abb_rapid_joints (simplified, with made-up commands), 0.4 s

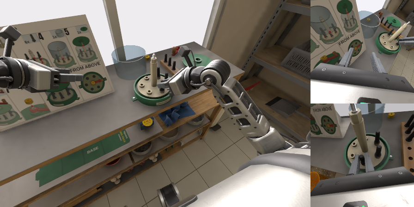R joints 5 33 -3 129 -137 71 0, 462 -206 78, 71 38 -59, 47 -88 -1, 15. L joints 71 50 -71 109 -106 43 8, 532 83 156, 52 -63 -57, -77 -64 0, 52. Torso joints 325. Base. Head -23 49. Camera 112 -30 415, 60 -25 -76, -39 -92 0
T_ROB_R: MoveAbsJ [4.5,33.4,-2.7,128.9,-137.2,70.7,-0.4], v10, fine, tool0;
T_ROB_R: g_MoveTo 14.9;
T_ROB_L: MoveAbsJ [71.2,50.2,-70.7,108.5,-106.0,43.4,7.7], v10, fine, tool0;
T_ROB_L: g_MoveTo 51.7;
Set_torso [324.9];
Set_base [0.0,0.0,0.0];
Set_head [-22.7,49.2];

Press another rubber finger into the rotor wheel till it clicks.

T_ROB_R: MoveAbsJ [4.7,34.6,-1.3,127.2,-134.8,69.8,-2.0], v40, fine, tool0;
T_ROB_R: g_MoveTo 27.8;
Set_base [-0.2,0.0,0.0];
